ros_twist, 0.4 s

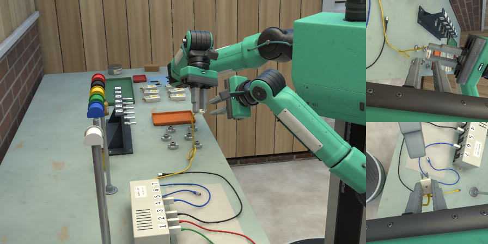R 430 -308 223, 41 31 -86, 90 -29 32, 17. L 441 -243 246, -11 -87 -48, -41 -40 82, 22. Camera 1476 521 700, -71 -61 -36, -64 77 -3

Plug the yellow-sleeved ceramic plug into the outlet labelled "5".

right_twist: {linear: {x: 0.000, y: 0.000, z: 0.000}, angular: {x: 0.00, y: 0.00, z: 0.00}}
right_gripper: {position: 0.000}
left_twist: {linear: {x: 0.000, y: 0.000, z: 0.000}, angular: {x: 0.00, y: 0.00, z: 0.00}}
left_gripper: {position: 0.022}
